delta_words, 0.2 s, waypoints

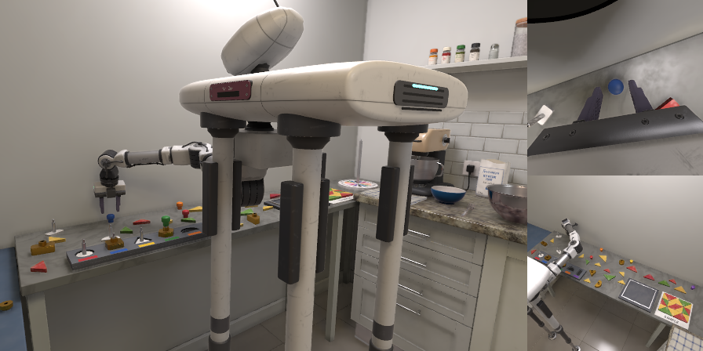R -630 403 1285, -15 97 21, 84 1 54, 47. Base. Camera 1320, 0 19 98, 100 -2 0

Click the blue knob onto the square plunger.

R down 4 tipaway 0 B500500500
